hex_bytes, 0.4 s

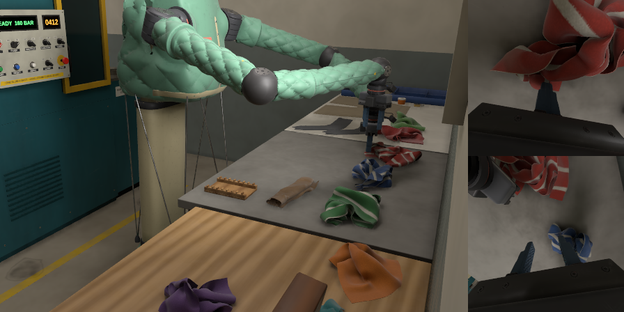R 532 421 1639, 0 100 0, 70 0 -71, 48. L 581 567 1798, 0 100 0, -24 0 -97, 0. Base. Camera 1393, 1 32 95, 100 -2 0

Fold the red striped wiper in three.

80080080080080080090E81F8787797FB7FC4D1DD1800800800
